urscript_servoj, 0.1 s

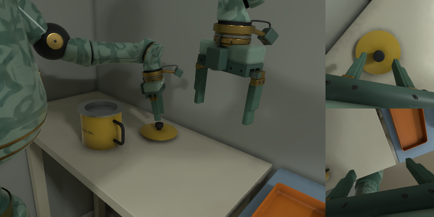R joints 88 48 -106 107 -123 88 -145, 416 -228 246, 0 0 -100, 0 -100 0, 110. L joints 35 -11 1 54 150 96 107, 535 120 77, 13 -16 -98, -75 -67 1, 56. Torso joints 536. Base. Camera 42 -514 417, 58 73 -37, 79 -61 6
servoj([1.5439, 0.8352, -1.8456, 1.8748, -2.1442, 1.5302, -2.5279]) # right
rq_move(0) # right
servoj([0.6140, -0.1854, 0.0237, 0.9356, 2.6236, 1.6699, 1.8719]) # left
rq_move(124) # left
set_torso([0.536])
set_base([0.000, 0.000, 0.0000])

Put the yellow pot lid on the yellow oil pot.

servoj([0.6279, -0.1917, 0.0446, 0.8778, 2.6339, 1.6104, 1.8877]) # left
set_base([0.000, 0.000, -0.0005])
